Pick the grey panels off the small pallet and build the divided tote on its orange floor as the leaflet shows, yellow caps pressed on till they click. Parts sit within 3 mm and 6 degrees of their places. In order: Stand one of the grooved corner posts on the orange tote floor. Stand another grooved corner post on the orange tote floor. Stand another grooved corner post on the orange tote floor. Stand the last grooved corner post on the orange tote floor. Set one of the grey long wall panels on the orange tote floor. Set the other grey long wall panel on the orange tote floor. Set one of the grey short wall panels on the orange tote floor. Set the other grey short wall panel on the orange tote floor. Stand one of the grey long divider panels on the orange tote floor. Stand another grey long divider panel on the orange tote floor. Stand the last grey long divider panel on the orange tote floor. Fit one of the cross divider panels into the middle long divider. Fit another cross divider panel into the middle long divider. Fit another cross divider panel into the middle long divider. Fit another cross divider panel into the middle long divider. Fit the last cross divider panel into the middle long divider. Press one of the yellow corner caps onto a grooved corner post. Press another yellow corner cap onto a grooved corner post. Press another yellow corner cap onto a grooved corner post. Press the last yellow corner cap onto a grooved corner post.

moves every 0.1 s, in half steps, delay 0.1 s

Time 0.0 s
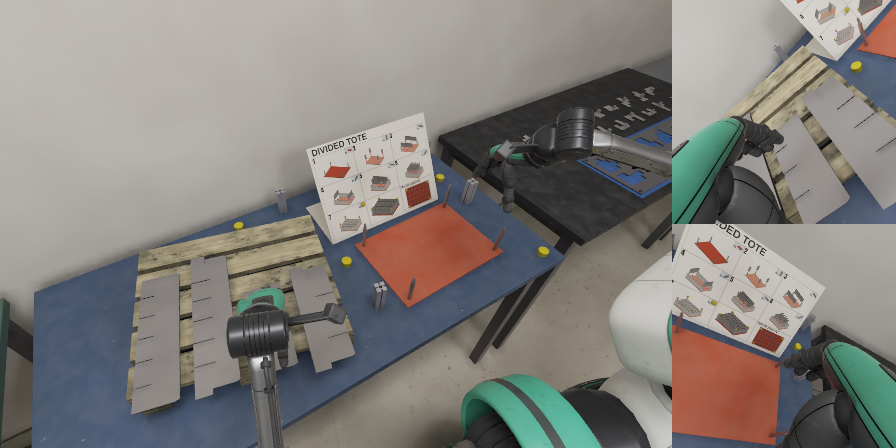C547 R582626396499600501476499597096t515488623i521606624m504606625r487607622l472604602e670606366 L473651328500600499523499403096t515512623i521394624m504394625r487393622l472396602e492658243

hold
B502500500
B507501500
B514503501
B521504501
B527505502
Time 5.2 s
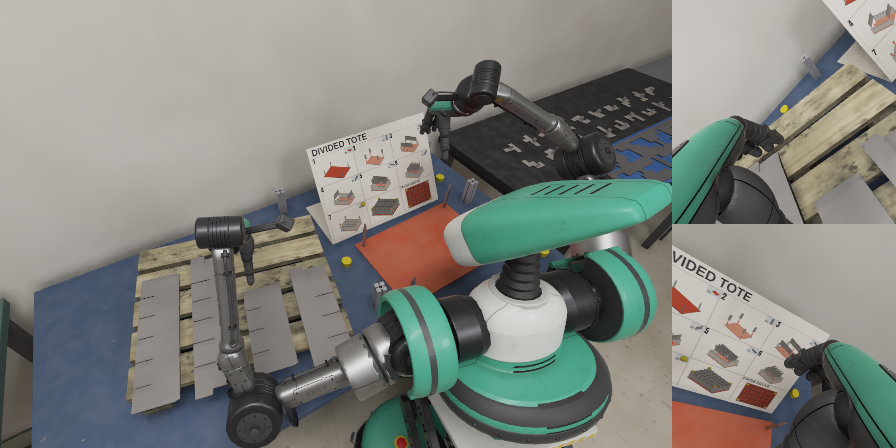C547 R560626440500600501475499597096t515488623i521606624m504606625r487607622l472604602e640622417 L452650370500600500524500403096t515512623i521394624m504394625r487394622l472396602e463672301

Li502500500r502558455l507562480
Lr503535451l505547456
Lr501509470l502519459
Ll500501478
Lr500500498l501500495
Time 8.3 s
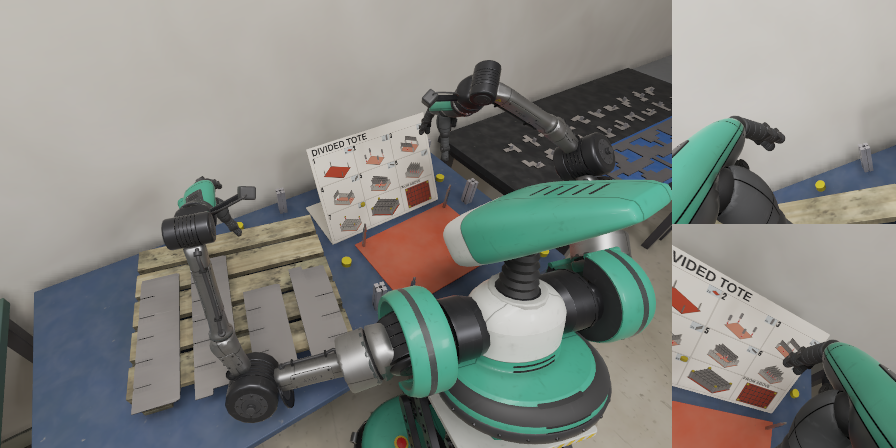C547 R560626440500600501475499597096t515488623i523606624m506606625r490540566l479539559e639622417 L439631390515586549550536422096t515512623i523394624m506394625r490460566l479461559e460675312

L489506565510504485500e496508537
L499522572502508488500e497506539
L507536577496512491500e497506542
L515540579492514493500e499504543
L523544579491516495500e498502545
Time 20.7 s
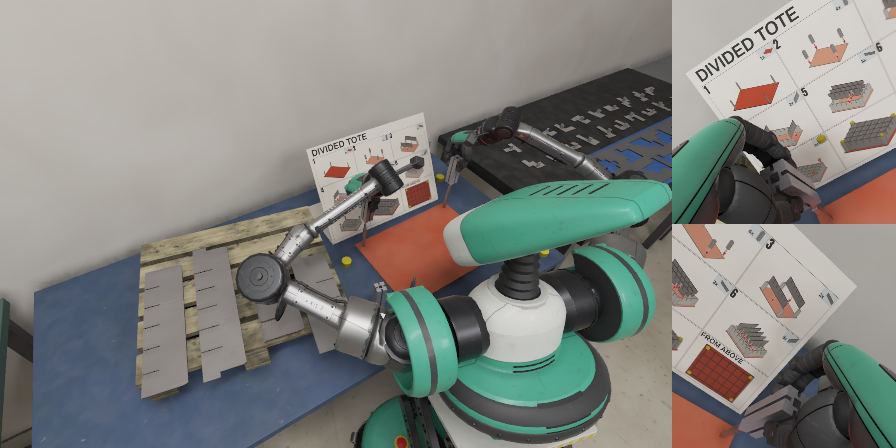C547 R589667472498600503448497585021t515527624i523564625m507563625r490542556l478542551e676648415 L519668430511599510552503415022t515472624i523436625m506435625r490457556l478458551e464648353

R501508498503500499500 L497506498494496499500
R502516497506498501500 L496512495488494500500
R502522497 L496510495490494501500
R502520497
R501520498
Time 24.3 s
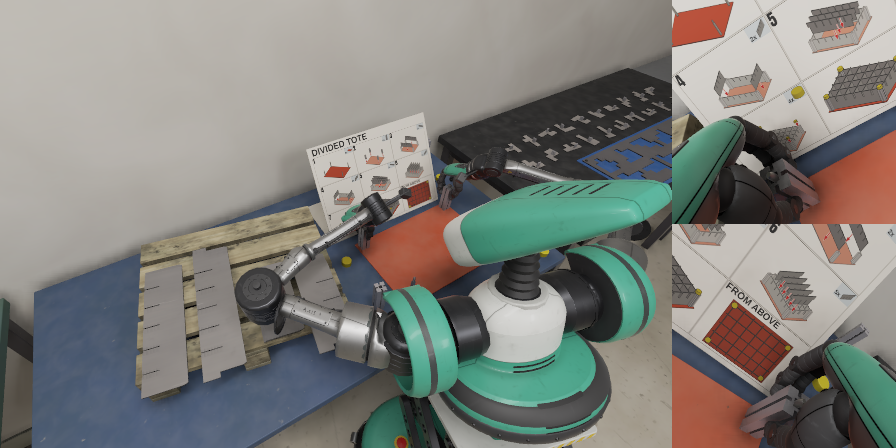C547 R589696472497600505447494585021t515527624i524563626m506563625r490543556l478542551e681659413 L517697430515599503554495416022t514472624i524436625m506435626r490457556l478458551e461658350

R500498500
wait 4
Lt502491498
hold
hold
Rt501509498i499496499m500496499 L503500499t501493498i499504499m500504498
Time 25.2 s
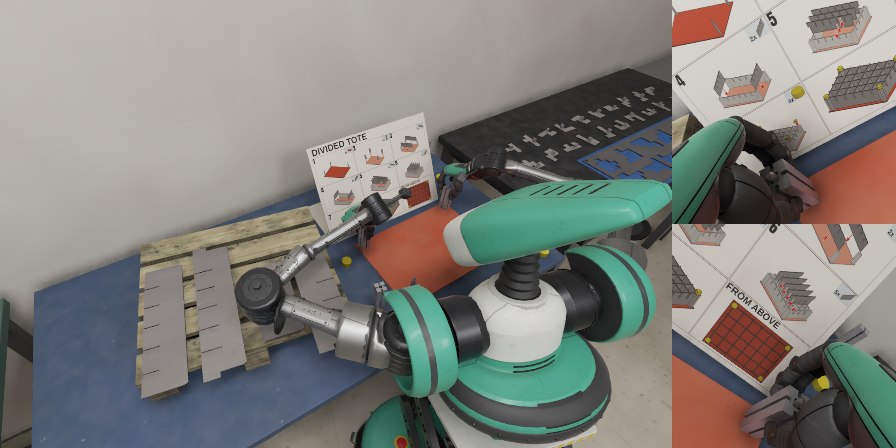C547 R589696472497600505447494585022t515527624i524563626m506563625r490543556l478542551e681659413 L517697430514599503554495416022t514472624i524436625m506435625r490457556l478458551e461658350

R500502500t500503500i500499500m500499500 Lt500498500i500501500m500501500
Rt500499500i500501500m500501500 Lt500501500i500499500m500499500
Rt500499500i500501500m500501500 Lt500501500i500499500m500499500
Rt500498500i500502500m500502500 Lt500502500i500498500m500498500
Rt500498500i500503500m500503500 Lt500503500i500498500m500498500
Rt500495500i500508500m500506500r500499502l500499501 Lt500505500i500495500m500494500r500501502l500501501
Rt500497500i500506500m500506500l501498503 Lm500496500l501502503
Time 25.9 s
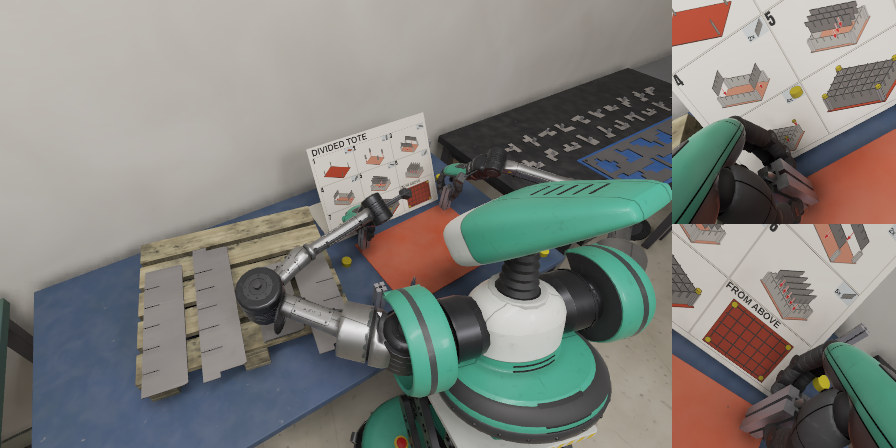C547 R589696472497600505447494585027t515524625i524566626m506566625r490543556l478542551e681659413 L518697430515599503554495416027t514475624i524433625m506432626r490457556l478458551e461658350

Rr500498506l501498506 Lt501502500r500502506l501502506
Rt501500500r500499504l500500504 Lr500501504l500501504
R500492500t501499500i500502500m500502500l500500502 L498492499t501503500i500497500m500498499l500500502
R500458500t500495500i500506500m500506500r500500502l500500502 L498466499t500506500i500494500m500494499r500500502l500500502
R501422498 L500440500
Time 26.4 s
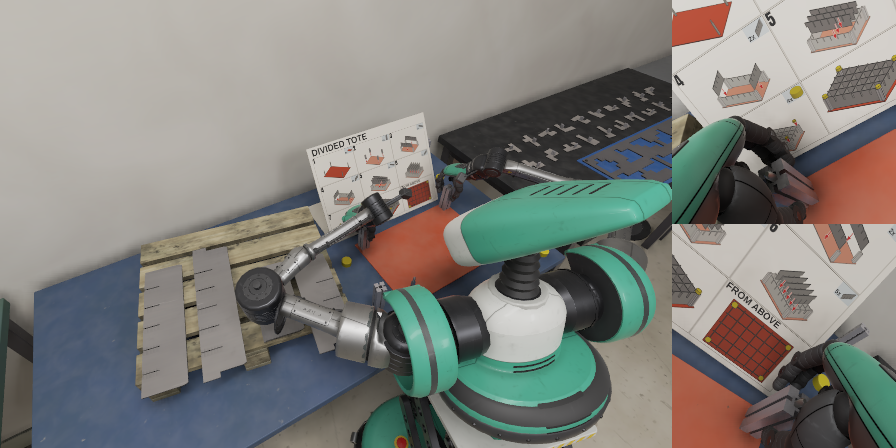C547 R589696472497600505447494585037t515521625i524572626m506572625r490541562l478540556e681659413 L518697430515599503554495416036t515479624i524428626m506428625r490459562l478460556e461658350

R502404497r500500502 L500428500r500500502
R504406493r500500502l501500501 L500426500r500500502l501500501
R509408484r500500502 L500426500
R515408474 L501434498
R521410462l500499501 L501458498r500501501l500501501
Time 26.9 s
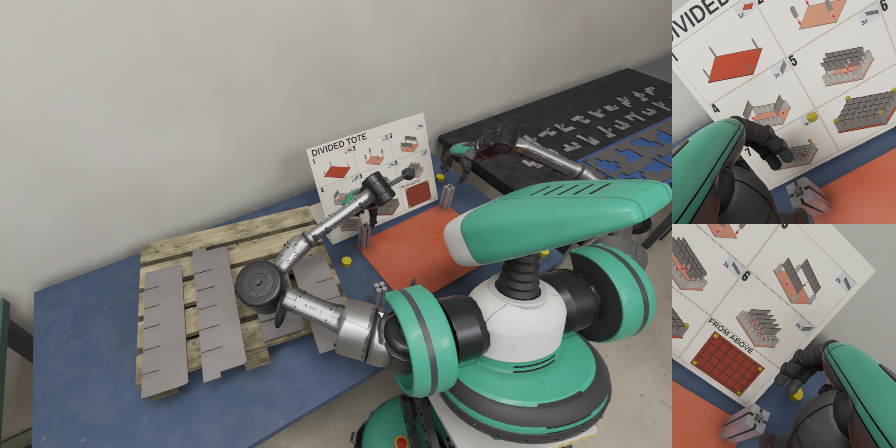C547 R590674471497600506447494585047t515516625i524578626m506578625r490541565l479540558e679652414 L518680430515599503554495416047t515484624i524422626m506422625r490459565l479460559e463653352

R523420458
R515452472
R506482490
hold
R500500500
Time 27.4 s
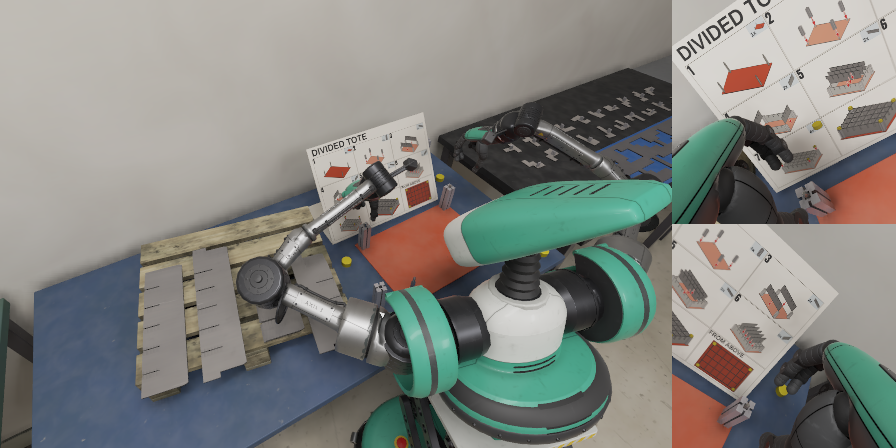C547 R594659463497600506448494585047t515516625i524578626m506578625r490541565l478539559e681648412 L518674430515599503554494416047t515484624i524422626m506422625r490460566l478461560e463651353

hold
hold
hold
hold
R501500498 B500500501
B500498509
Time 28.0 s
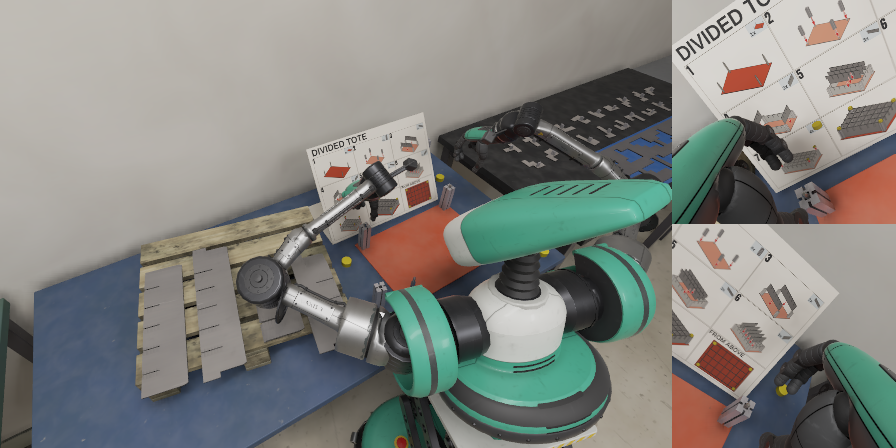C547 R594659463498600505447494585047t515516625i524578626m506578625r490541565l478539559e681648412 L518674430515599503554494416047t515484624i524422626m506422625r490460566l478461560e463651353

B500494522
R498500499 B501489538
B502485551
B502482563
B502480570
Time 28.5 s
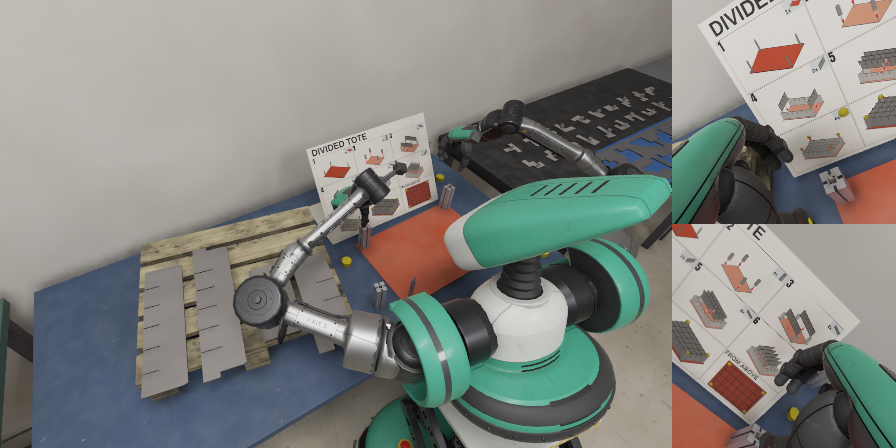C547 R581659464497600505438494578047t515516625i524578626m506578625r490541565l478539559e675648422 L509674422515599505563494423047t515484624i524422626m506422625r490460566l478461560e464651342

B502479575
B503479576
B503480574
B502482567
B501484558
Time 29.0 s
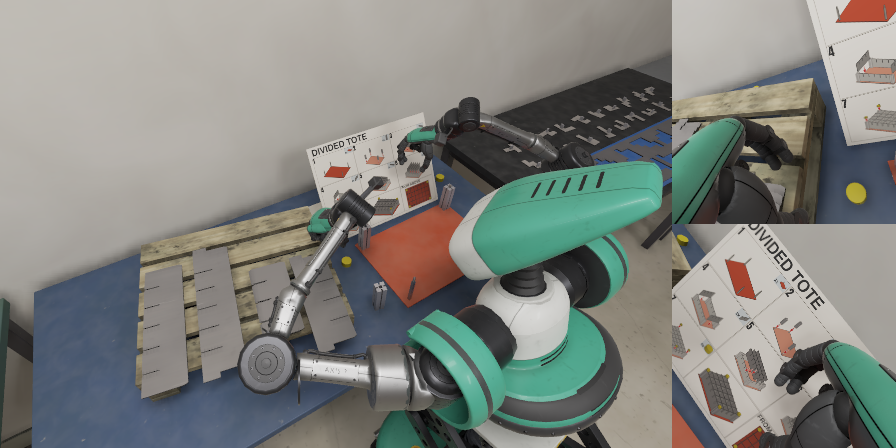C547 R552659461496600504419494559047t515516625i524578626m506578625r490541565l478539559e654648444 L493674401513599509581494442047t515484624i524422626m506422625r490460566l478461560e470651313

B501487546
B501491531
B500496515
hold
hold
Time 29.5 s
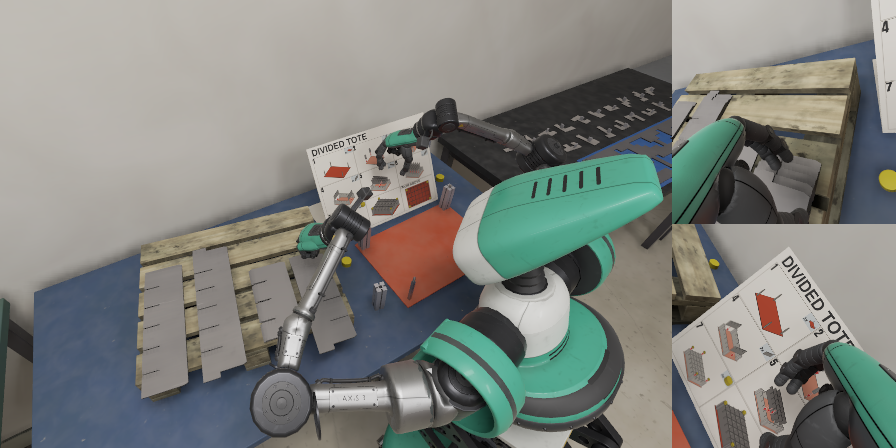C547 R539659457495600504413494549047t515516625i524578626m506578625r490541565l478539559e640648454 L488675391512599510588494452047t515484624i524422626m506422625r490460566l478461560e477651298

hold
hold
R540494515498508503500
R582488529495516504500
R606484536494520506500
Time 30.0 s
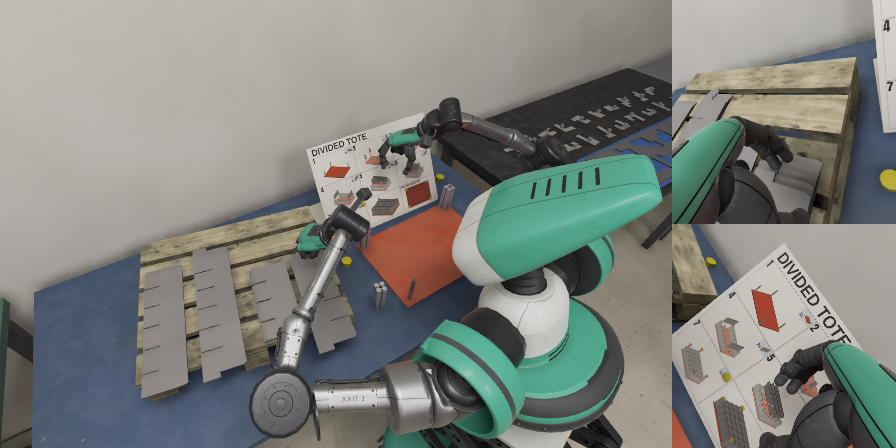C547 R544658459494600503415493552047t515516625i524578626m506578625r490541565l478539559e642648453 L488675391512599510588494452047t515484624i524422626m506422625r490460566l478461560e477651297

R604484535494520506500
R598486538495520504500
R594488541495518504500
R587490546495518504500
R579494548495520504500
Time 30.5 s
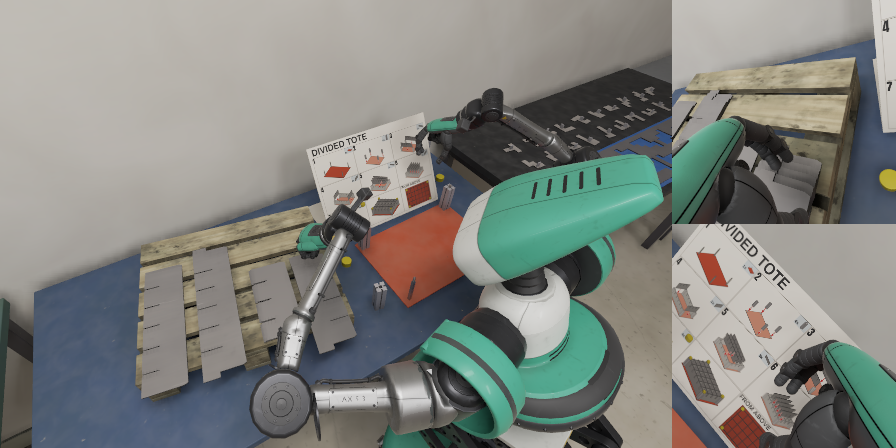C547 R570655468489599500426491566047t515516625i524578626m506578625r490541565l478539559e665652446 L488675391512599510588494452047t515484624i524422626m506422625r490460566l478461560e477651298

R569498552495520504500
R562502557494520506500
R552506563494520506500
R544508570495520504500
R534512574495520504500
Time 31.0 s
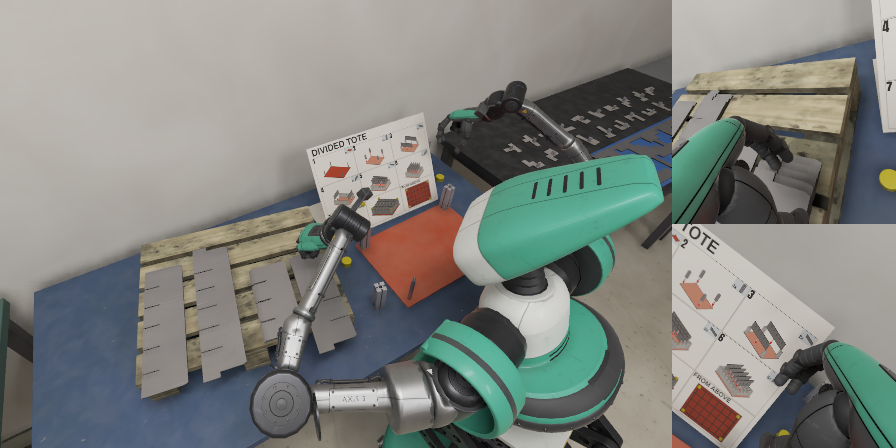C547 R586655483483599498439491579047t515516625i524578626m506578625r490541565l478539559e676655439 L488674391512599510588494452047t515484624i524422626m506422625r490460566l478461560e477651298

R525516578495520504500
R516520582497520505500
R507524586497520505500
R497528592496520507500
R490530597496520507500e461496529
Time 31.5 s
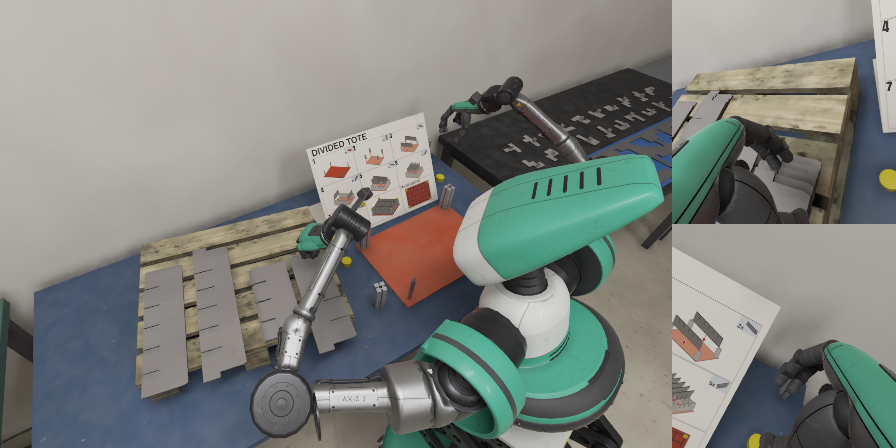C547 R591660504479598497454493589047t515516625i524578626m506578625r490541565l478539559e674655440 L488674391512599510588495452047t515484624i524422626m506422625r490460566l478461560e477651298

R486530600497520505500e454494529
R484530599497520505500
R483534596497520505500
R483538593497518505500
R484542583500516504500
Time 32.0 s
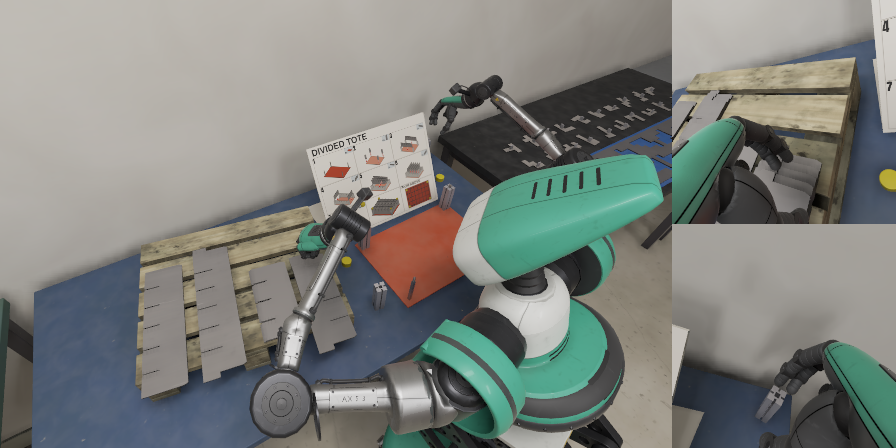C547 R587668530473596496470496595047t515516625i524578626m506578625r490541565l478539559e662655448 L488674391512599510588495452047t515484624i524422626m506422625r490460566l478461560e477651298

R487550568500514504500
R492560548501512503500
R494564531
R497544514502504501500
hold
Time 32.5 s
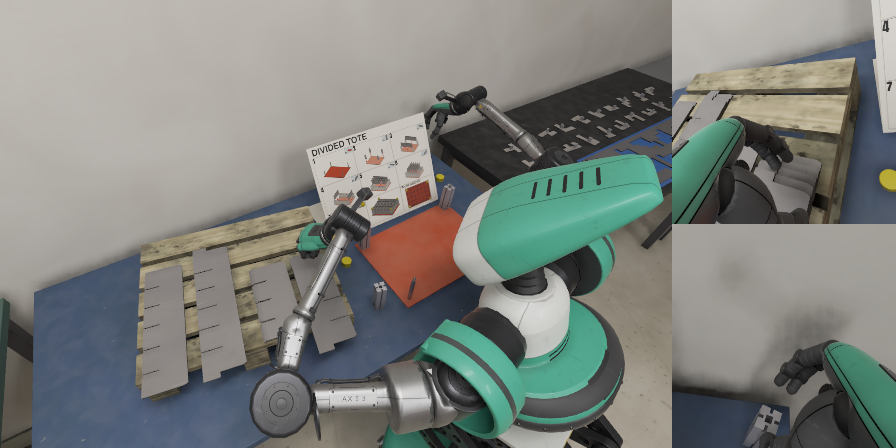C547 R585683544471596497479496598047t515516625i524578626m506578625r490541565l478539559e651657452 L488674391512599510588495452047t515484624i524422626m506422625r490460566l478461560e477651298

R498500499
R498498499500500500500
hold
hold
hold
hold
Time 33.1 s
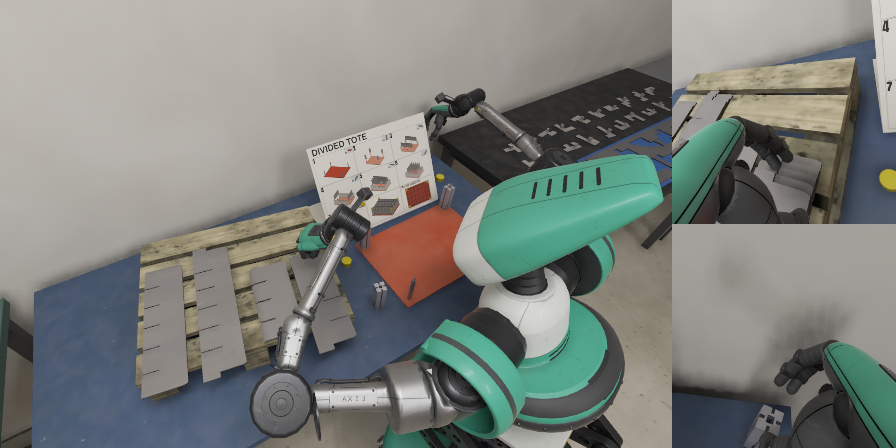C547 R585684544470595498480496598047t515516625i524578626m506578625r490541565l478539559e651658452 L488674391512599510588494452047t515484624i524422626m506422625r490460566l478461560e477651298

hold
R498498499
hold
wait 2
R503522499
R503544499500498500500
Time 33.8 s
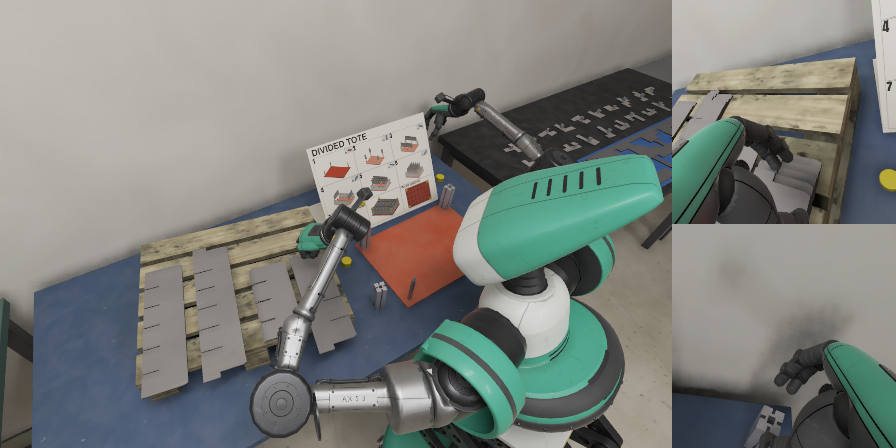C547 R584684544470595498480496598047t515516625i524578626m506578625r490541565l478539559e651658452 L488674391512599510588494452047t515484624i524422626m506422625r490460566l478461560e477651298

R504556500
R502552501t500503500i500497500m500497500
R501544498t501504499i499497499m500498499
R499532497t501509499i499495499m500496499r500500498l501500498
R500516500t500501500i500498500m500499500r500500501l501500500
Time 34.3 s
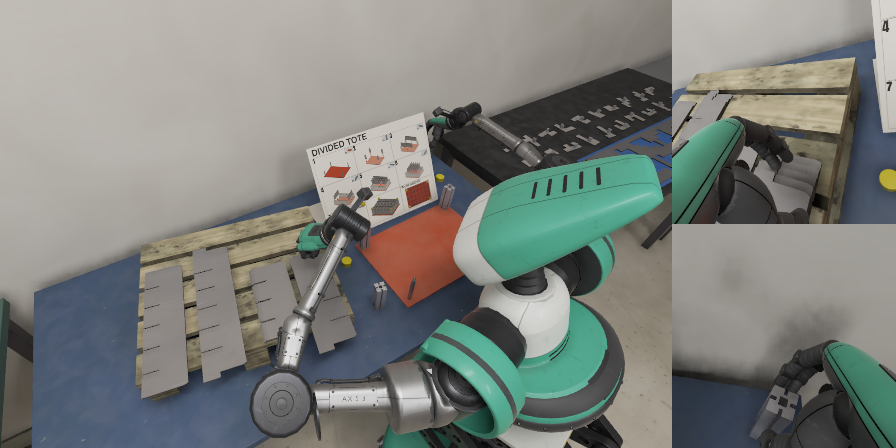C547 R585697544470595497479496598041t515519624i524575625m506575625r490541565l478539559e653661452 L488674391512599510588494452047t515484624i524422626m506422625r490460566l478461560e477651298

Rt500504500i500497500m500498500r500499500
Rt500497500i500501500m500500501r500500501l500500501
Rt500501500i500498500m500498500
Rt500503500i500496500m500496500
Rm500495500
Rt500504500i500495500m500496500
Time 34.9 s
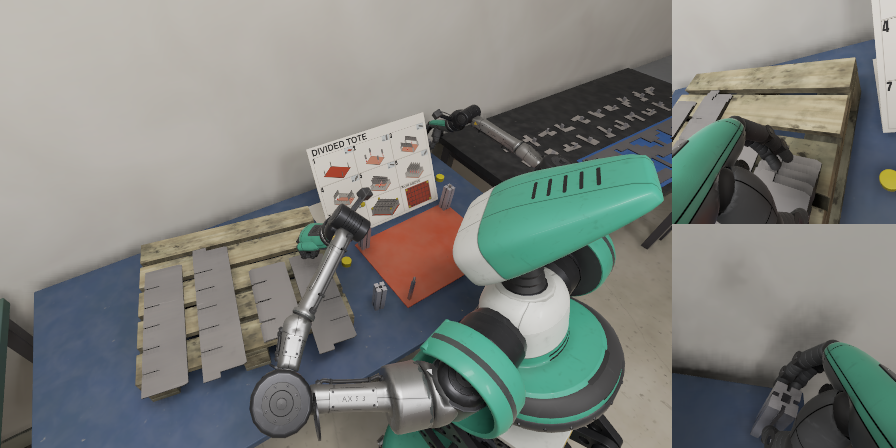C547 R585698544470595497479496598034t515523624i524571625m506572625r490540566l479539559e653662452 L488674391512599510588494452047t515484624i524422626m506422625r490460566l478461560e477651298

Rt500503500i500496500m500496500
Rt500503500i500496500m500496500
Rt499504500i500495500m500496500
Rt499499500i500495500m500496500
Rt500499500i500501500m500495500
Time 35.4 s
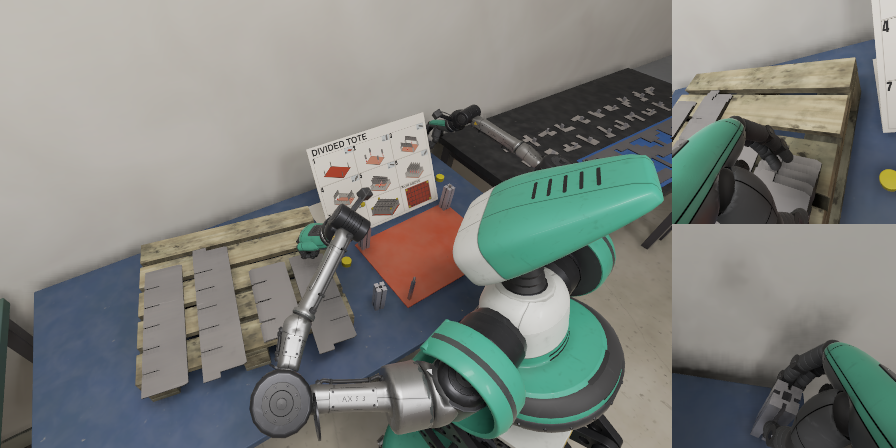C547 R585698544470595497479496598024t515526624i524565626m506565625r490540566l479539559e653662452 L488674391512599510588494452047t515484624i524422626m506422625r490460566l478461560e477651298

Rt501505499i500499499m500499499
Rt501512498i500497499m500499499r500500498l500500498
Rt501515496i499494498m500497498r500500497l501500497
Rt501512497r500500497
Ri499493498m500494498r500500497l501501497
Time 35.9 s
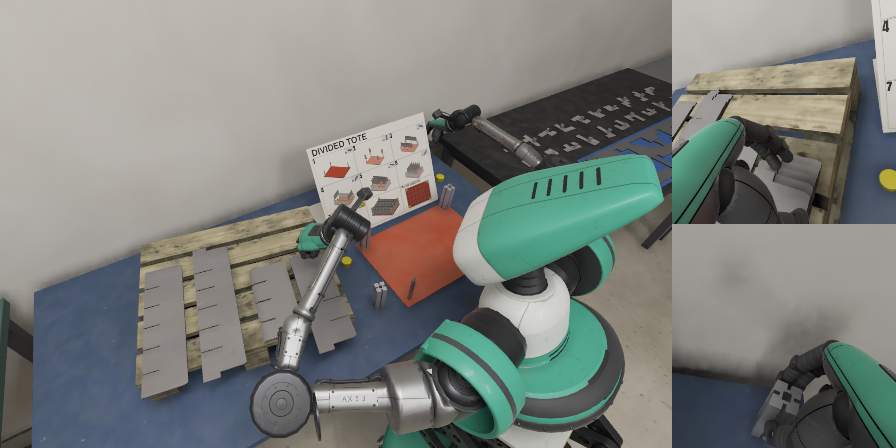C547 R585698544470595497479496598022t515528624i524564625m506565625r490540564l479539558e653662452 L488674391512599510588494452047t515484624i524422626m506422625r490460566l478461560e477651298

Rr500500497
Rr500500497l500500498
Rr500500497l500500498
R501492498
R501452498t501512497r500501498l500501498
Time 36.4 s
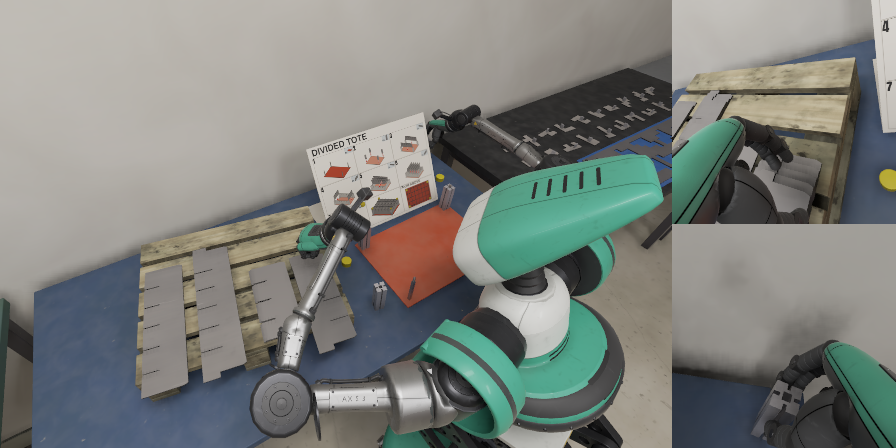C547 R585698544470595497479496598021t515528624i524564625m507564625r490540559l479540554e653662452 L488674391512599510588494452047t515484624i524422626m506422625r490460566l478461560e477651298

R500408500
R498382499
R499382497r500501499l500501499
R501384498e470454504
R501392498
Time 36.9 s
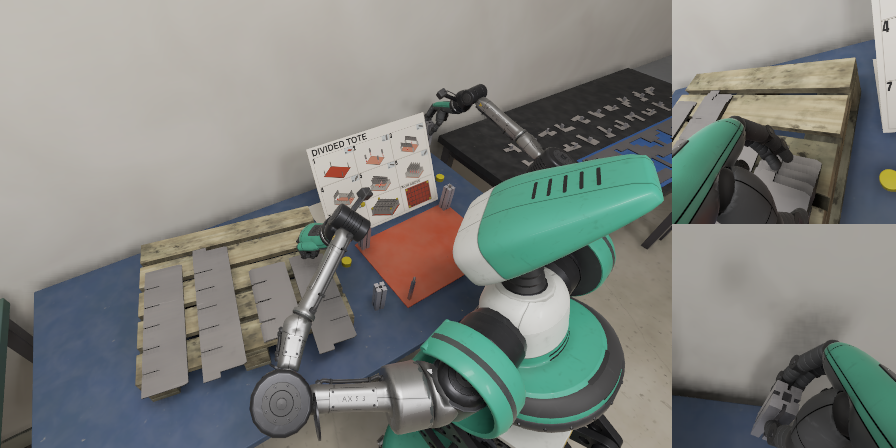C547 R585677544470595498479496598021t515528624i524564625m507564625r490541557l479541552e649656453 L488674391512599510588495452047t515484624i524422626m506422625r490460566l478461560e477651298

R501428498t502512497r499501499
hold
R500498500
hold
hold
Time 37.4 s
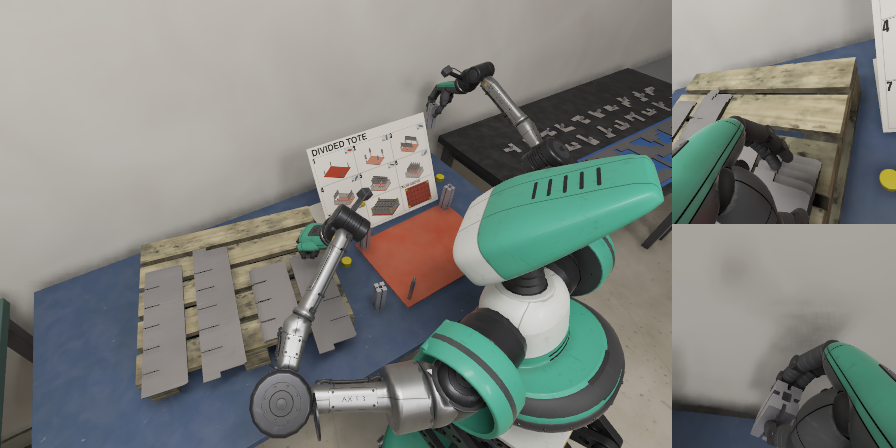C547 R585662544470595497479496598021t515528624i524564625m507564625r490542556l478542551e644650453 L488675391512599510588494452047t515484624i524422626m506422625r490460566l478461560e477651298

hold
B498502498
B490509489
B480518477
B471528465
B465534457
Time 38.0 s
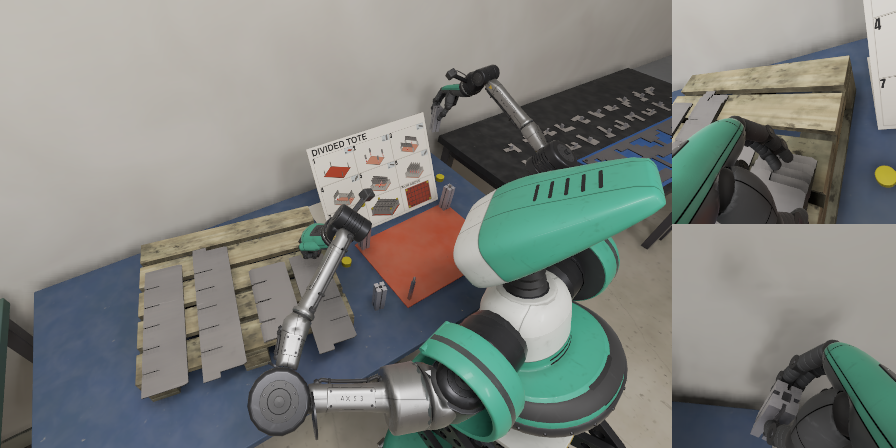C547 R592664540471596498482497598021t515528624i524564625m507564625r490542556l478542551e648650447 L490675390512599509586494449047t515484624i524422626m506422625r490460566l478461560e477651296

B461539451
B460539450
B462537453
B468531460
B475524469
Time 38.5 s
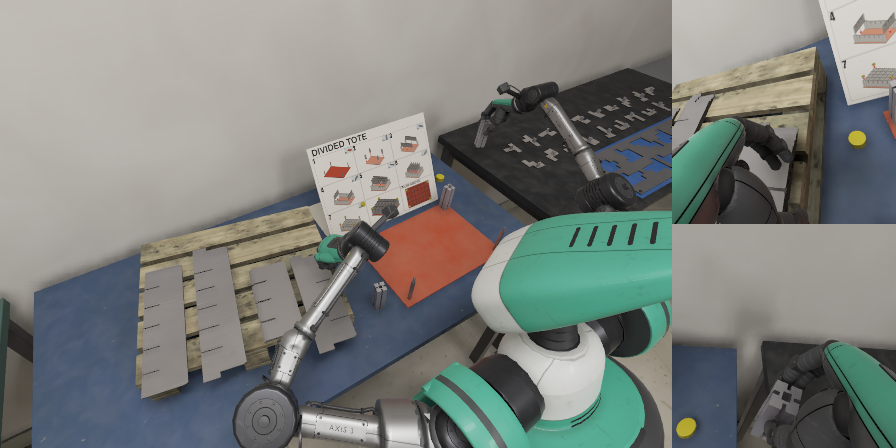C547 R626662512470595504499496600021t515528624i524564625m507564625r490542556l478542551e667650412 L501674381513599508577495436047t515484624i524422626m506422625r490460566l478461560e472651292

B485514482
hold
hold
hold
hold
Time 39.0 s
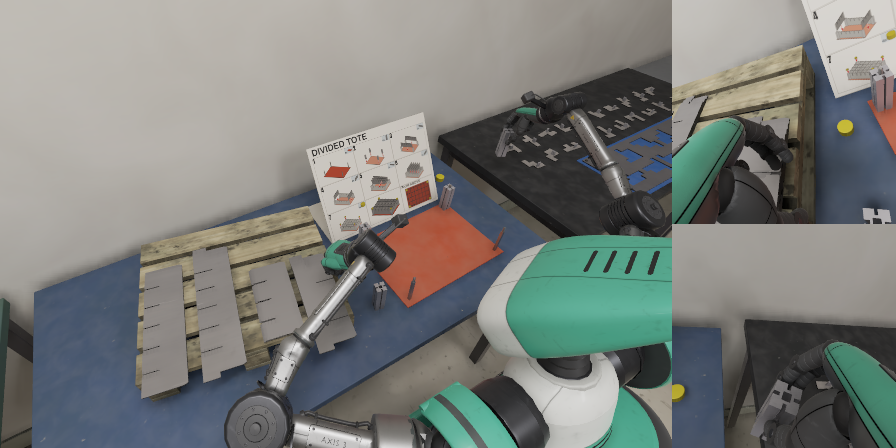C547 R636662501471595505505496600021t515528624i524564625m507564625r490542556l478542551e671650398 L505675378514599507573494431047t515484624i524422626m506422625r490460566l478461560e470651290

hold
hold
hold
hold
hold
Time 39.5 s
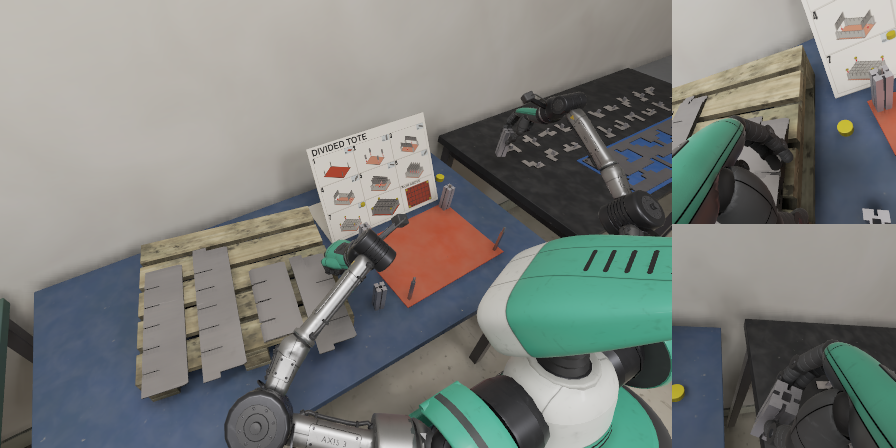C547 R636662501471595505505496600021t515528624i524564625m507564625r490542556l478542551e671650398 L505674377514599507573494431047t515484624i524422626m506422625r490460566l478461560e470651290

hold
L530498499499512506500
L560498499498524512500
L573500500497528517500
L568506501498526515500
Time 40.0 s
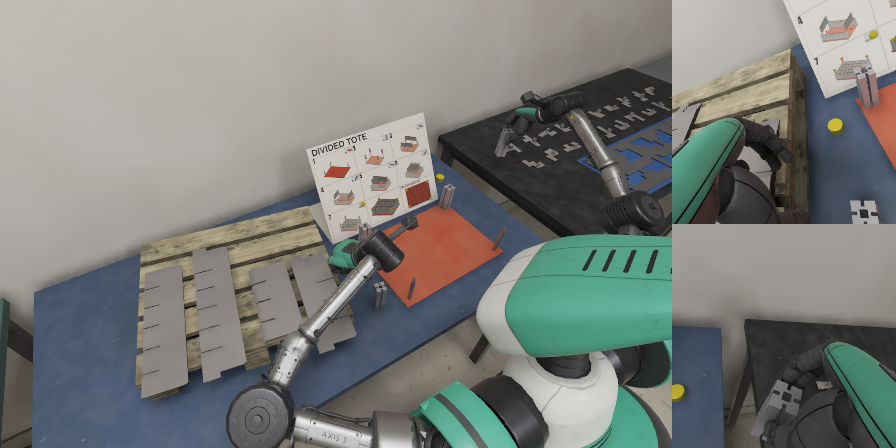C547 R636662501471595505504496600021t515528624i524564625m507564625r490542556l478542551e671650398 L510674377510599505567497426047t515484624i524422626m506422625r490460566l478461560e471651293

L560514499498522512500
L549524498499520511500
L535540499499514506500
L523550499500510504500e501512507
L513536498
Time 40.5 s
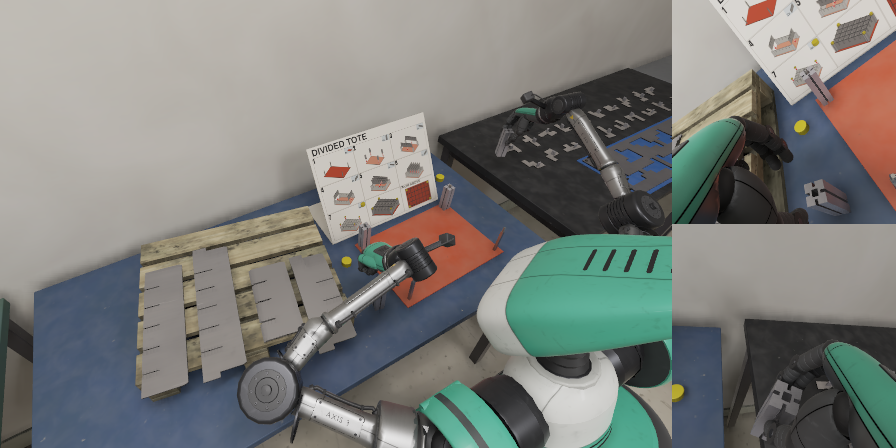C547 R637662501471595505505496600021t515528624i524564625m507564625r490542556l478542551e671650398 L524680378500600502552502415047t515484624i524422626m506422625r490460566l478461560e473651302

hold
L501502498
hold
L500500500500502500500
L497506501500514500500
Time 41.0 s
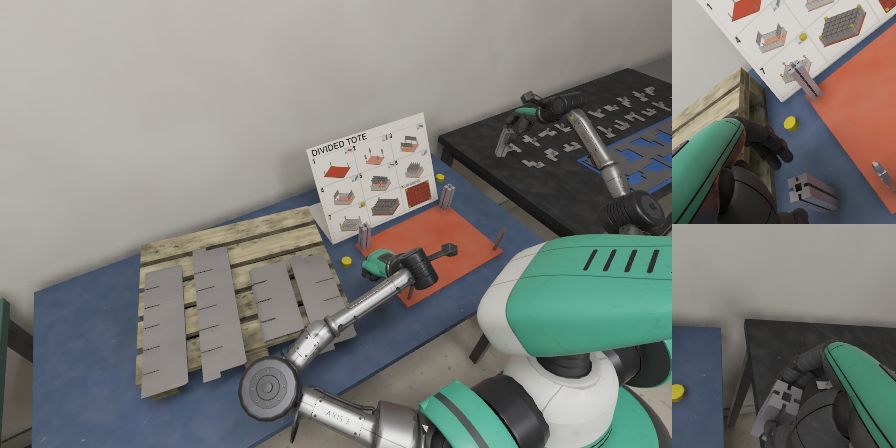C547 R636662501471595505504496600021t515528624i524564625m507564625r490542556l478542551e671650398 L526684377499600502550503414047t515484624i524422626m506422625r490460566l478461560e473652302

L497512501500524500500
L496520500500528500500
L496526500500524500500
L498540499498514499500
L501548498t500497500i500503500m500502500
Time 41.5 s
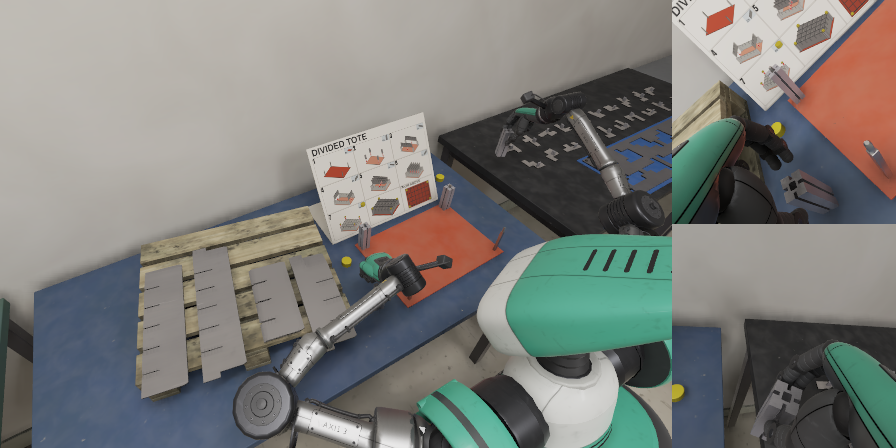C547 R636662501471595505504496600021t515528624i524564625m507564625r490542556l478542551e671650398 L525689378499600502533502406047t515484624i524422626m506422625r490460566l478461560e471655297

L500546500i500502500m500501500
L500534500t501493500i500504500m500503500r500499498l501499498
L499518497t501500500i500501500m500500501r500499500l501500500
L501506498t500496500i500503500m500502500
Lt500502500i500499500m500501500r500500501l500500501
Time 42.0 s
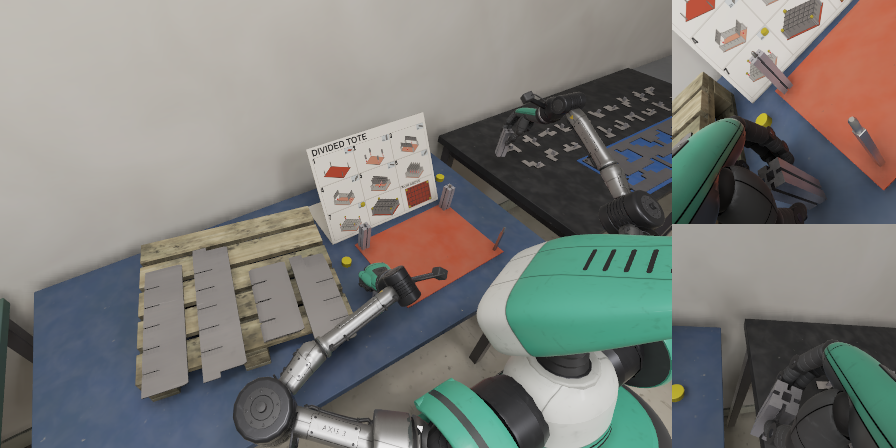C547 R636662501471595505504496600021t515528624i524564625m507564625r490542556l478542551e671650398 L525699378499600501532502405040t515480624i524426626m506424625r490459565l479461559e471660295

Lt500499500i500503500m500503500
Lt500496500i500505500m500505500
Lt500496500
Lt500496500i500506500m500505500
Lt500496500i500506500m500505500
Li500506500m500505500
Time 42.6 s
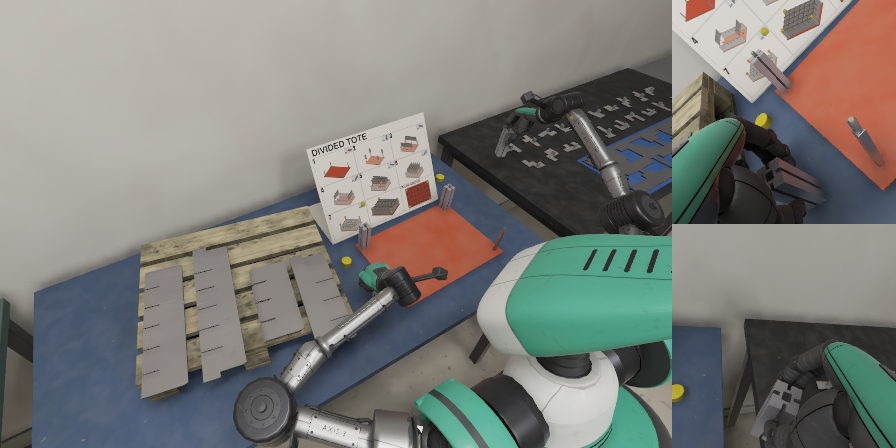C547 R636662501471595505504496600021t515528624i524564625m507564625r490542556l478542551e671650398 L525699378499600501532502405030t515476624i524432626m506431625r490459566l479461560e471660296

Lt500496500i500506500m500505500
Lt500501500i500501499m500505500
Lt500498500i500503499m500501500
Lt500492498i499504499m500501499r500500499l500500499
Lt501487497i499506499m500502498r500500497l500500497
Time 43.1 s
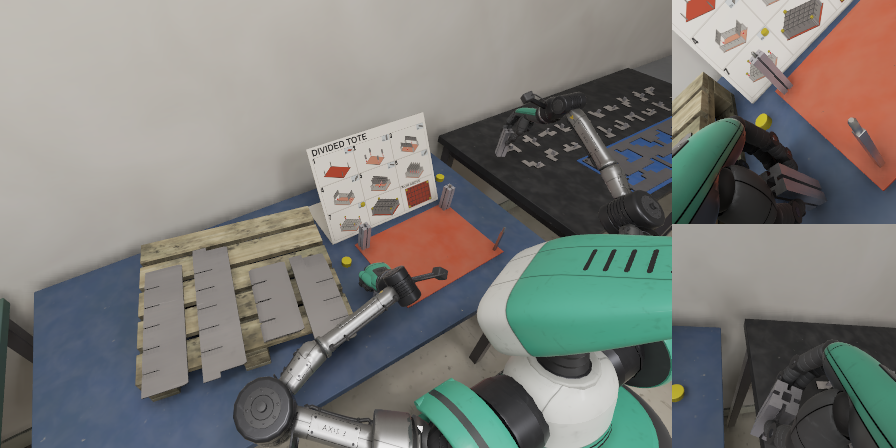C547 R636662501471595505505496600021t515528624i524564625m507564625r490542556l478542551e671650398 L525698378499600502532502405024t515475625i524437625m506436626r490459566l479461560e471660296

Lt501487497i499507498m500504498l501500497
Li499508498m500506498r500500497
Lr500500497l501499498
Ll500500498
Lr500500497l500500498
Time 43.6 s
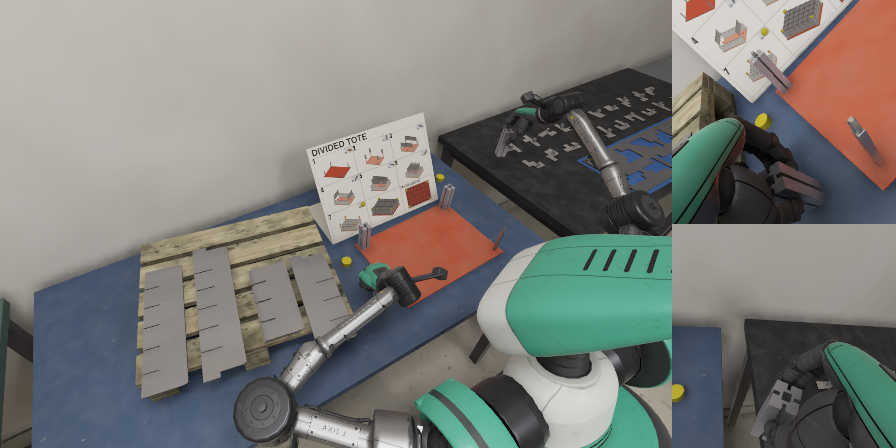C547 R636662501471595505505496600021t515528624i524564625m507564625r490542556l478542551e671650398 L525699378499600501532502405022t515473624i524437626m507436625r490459561l479460556e471660296

Lt502488497l500500498
R499498493500498500500 L498492499r500499497l500499498
R491498458500492500500 L498456499e500476500
R482498421500484500500 L500414500e502460505
R480496400500480500500 L504388497502500501500r500499498l500499498e505454512
R480496395499478502500 L504388497e507456516
